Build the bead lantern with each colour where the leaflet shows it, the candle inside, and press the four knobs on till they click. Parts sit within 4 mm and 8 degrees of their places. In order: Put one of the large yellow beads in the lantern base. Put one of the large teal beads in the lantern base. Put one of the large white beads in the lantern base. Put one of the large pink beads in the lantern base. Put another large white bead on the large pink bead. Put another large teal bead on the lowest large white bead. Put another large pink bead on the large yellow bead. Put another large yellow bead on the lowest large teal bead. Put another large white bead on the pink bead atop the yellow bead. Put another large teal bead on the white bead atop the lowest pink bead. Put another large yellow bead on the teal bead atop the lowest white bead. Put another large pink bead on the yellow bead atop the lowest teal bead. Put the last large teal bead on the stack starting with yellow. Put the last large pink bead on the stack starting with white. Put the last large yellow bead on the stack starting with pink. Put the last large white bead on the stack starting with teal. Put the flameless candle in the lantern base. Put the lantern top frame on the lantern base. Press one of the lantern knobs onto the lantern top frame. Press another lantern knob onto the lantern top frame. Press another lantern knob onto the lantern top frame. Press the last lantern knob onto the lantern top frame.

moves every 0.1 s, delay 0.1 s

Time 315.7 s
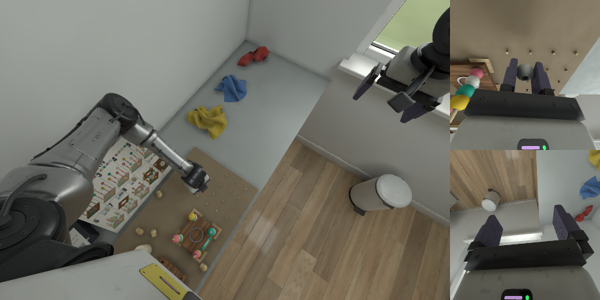C568 R587589311500600500417500556094e607555233 L472719290501600500570499572028e422616320

L500463452
L500465450
L500469449
L501478446
L501487443e522528483
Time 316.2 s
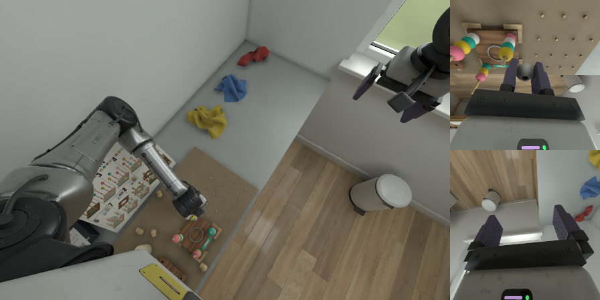C568 R587589311500600500417500556094e607555233 L472699261501600500570499572028e423621317

L501496440
L500502440
L499505441
L500505447
L500504460e516523473
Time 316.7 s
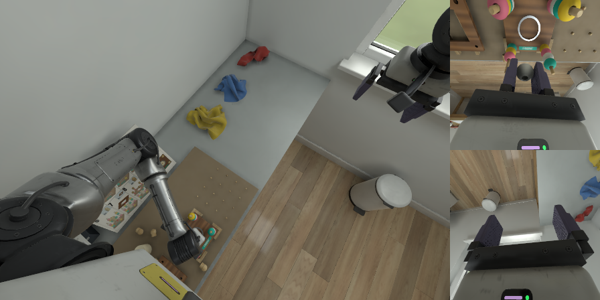C568 R588589311500600500417500556094e607555233 L473700232501600500570499572028e433637305

L500502475
L500501489
hold
L500500500
hold
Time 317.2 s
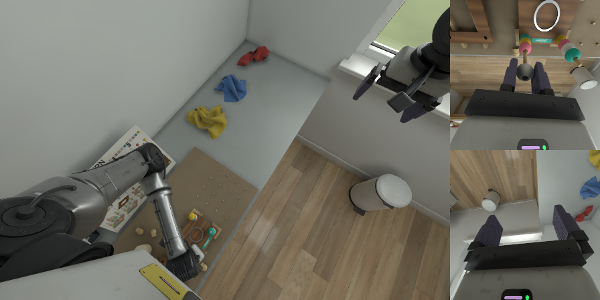C568 R587589311500600500417500556094e607555233 L472701223501600500570500572028e437644296

hold
L500501501
L500503501
L500506500
L500510500
L500518500
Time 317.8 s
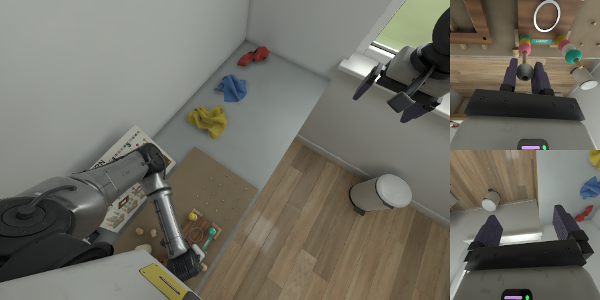C568 R588589311500600500417500556094e607555233 L473703223500600500570500572028e437644295

L500523500
L500522500
L500517500500500500512
L500511500
L500506500
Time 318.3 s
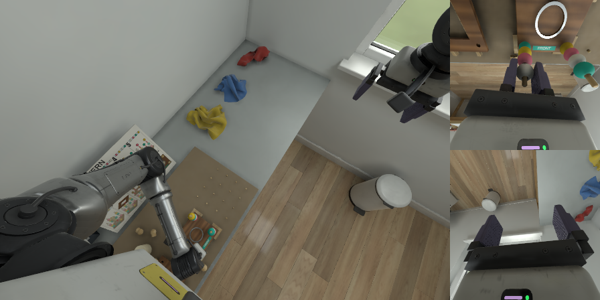C568 R588589311500600500417500556094e607555233 L473713223500600500570500572028e436646293

hold
hold
hold
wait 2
L496492500
L490483500
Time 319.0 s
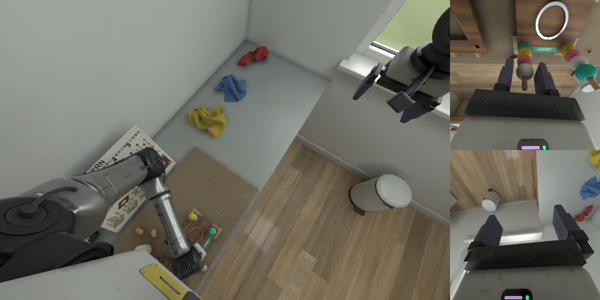C568 R588589311500600500417500556094e607555233 L472713223500600500570500572040e436646293

L480472501500498500500e488493509
L471466501500497500528
L460474502500497500500e460493505
L450488501500496501500e440492497
L445505501500495501500e431488491
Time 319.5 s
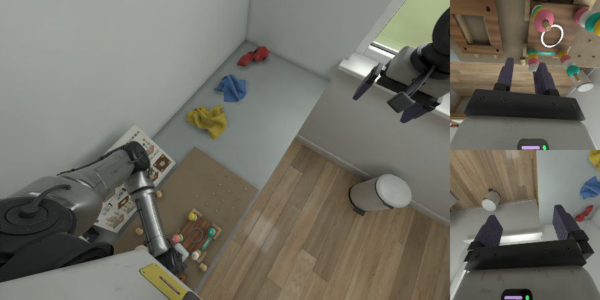C568 R587589311500600500417500556094e607555233 L454700223500600500566500575044e418642296

L445518502500495500500e432484488
L445527503500496500500e442482488
L446530502500496500500e455482490
L449530502500495499500e460483487
L453528502500496500500e468486488
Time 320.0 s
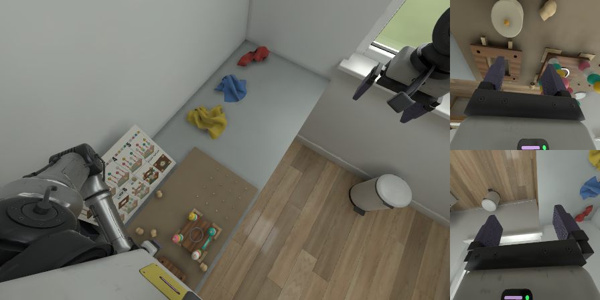C568 R588589311500600500417500556094e607555233 L427712224500600500560500580068e393634291

L463521501500497500500
L479513501
L490506500500499500500
hold
L500500500
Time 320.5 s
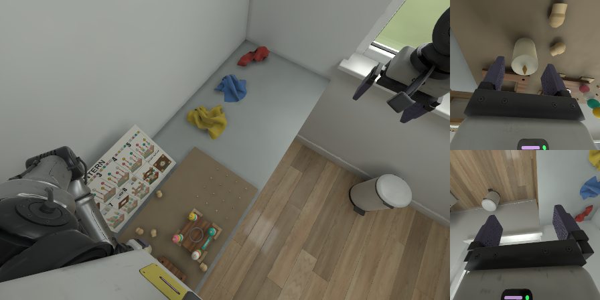C568 R587589311500600500417500556094e607555233 L413720224500600500556500583068e383630286

hold
L500501501
L501508500
L502515499
L502517499
L500515500500500500474
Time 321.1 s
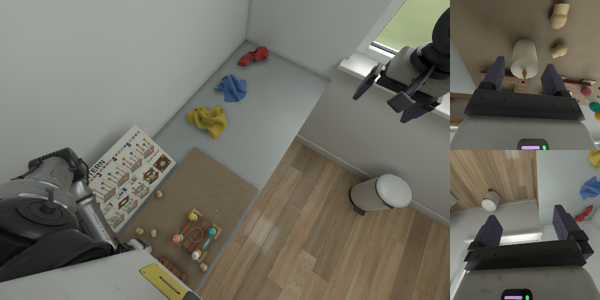C568 R588589311500600500417500556094e607555233 L414724224500600500556500583068e385632285

L500511500
L500507500
L500503500
hold
hold
